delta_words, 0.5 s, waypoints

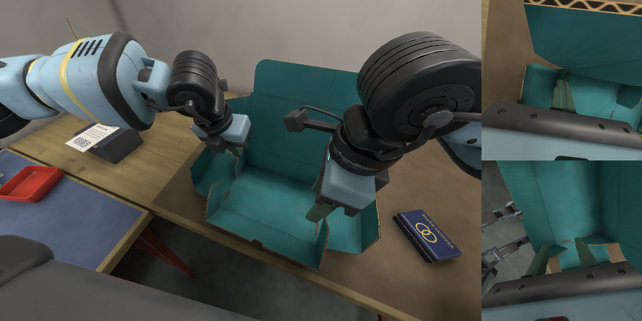R 134 280 154, -6 100 3, 41 0 91, 50. L -9 314 309, 30 92 25, 90 -18 -40, 0. Base. Head 13 48. Camera 395, 0 75 66, 100 0 0

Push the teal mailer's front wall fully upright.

R right 18 down 22 near 37 tipnear 2 tipright 4 L down 6 away 1 tipaway 0 open 1 B500500500 E500500
